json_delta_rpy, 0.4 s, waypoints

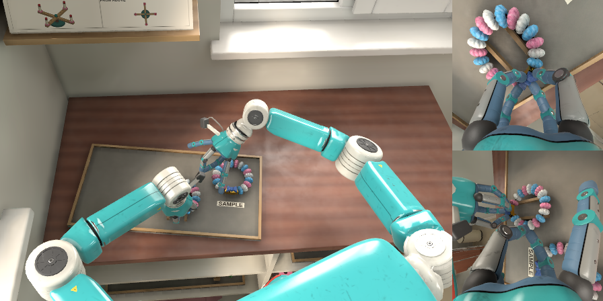R 542 6 112, -7 73 -68, 7 -68 -73, 0, tips 0 -6 122, 86 0 116, 0 5 122, -86 0 117. L 481 112 58, 19 -9 -98, -44 -90 0, 26, tips 0 19 123, 11 0 122, 0 -20 122, -11 0 123. Base. Camera -18 250 1080, 50 -28 -82, -43 -90 4

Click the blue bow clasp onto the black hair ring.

{"right": {"position": {"x": -0.1, "y": 0.2, "z": 0.0}, "rotation": {"roll": -0.1, "pitch": 0.0, "yaw": 0.0}, "thumb": {"thumb_x": 0.0, "thumb_y": 3.0, "thumb_z": -1.3}, "index": {"index_x": -0.3, "index_y": 0.0, "index_z": 0.0}, "middle": {"middle_x": 0.0, "middle_y": -4.0, "middle_z": -1.9}, "ring": {"ring_x": -3.8, "ring_y": 0.0, "ring_z": -3.5}}, "left": {"position": {"x": 4.0, "y": -2.0, "z": -1.0}, "rotation": {"roll": 4.5, "pitch": 9.5, "yaw": 0.3}, "grip": 0.08, "thumb": {"thumb_x": 0.0, "thumb_y": -6.4, "thumb_z": -3.2}, "index": {"index_x": -4.2, "index_y": -1.0, "index_z": -2.0}, "middle": {"middle_x": 0.0, "middle_y": 10.0, "middle_z": -4.4}, "ring": {"ring_x": 7.9, "ring_y": -3.0, "ring_z": -4.3}}, "base": {"forward": -0.2, "left": -0.1, "turn_left": 0.0}}
